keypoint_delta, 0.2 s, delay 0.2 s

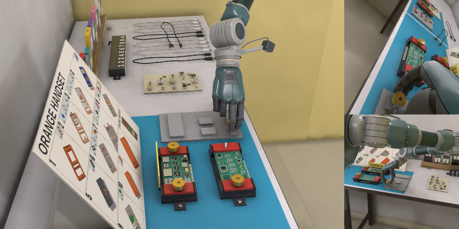R 143 574 859, 0 100 0, -3 0 -100, 18, tips 15 29 124, 24 61 125, 7 63 125, -10 41 57, -22 41 52. Base. Camera 616, -1 54 84, 100 2 0

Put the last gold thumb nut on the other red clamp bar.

R495462485491499484507499517t501507498i499497499m500497499r500500500l501499501 B500500500
